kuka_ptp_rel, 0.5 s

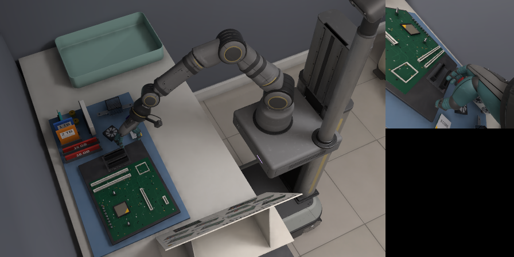R joints 36 35 20 94 6 18 -27, 580 -134 86, 0 0 -100, 100 1 0, 51, tips 13 8 105, 20 71 106, 6 71 105. Torso joints 515. Base. Camera 729 776 1398, -23 -53 -81, -90 43 -2

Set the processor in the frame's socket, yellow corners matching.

PTP_REL {A1 10.57, A2 4.52, A3 5.12, A4 1.18, A5 0.91, A6 -2.08, A7 -9.39}
GRIP(55.4)
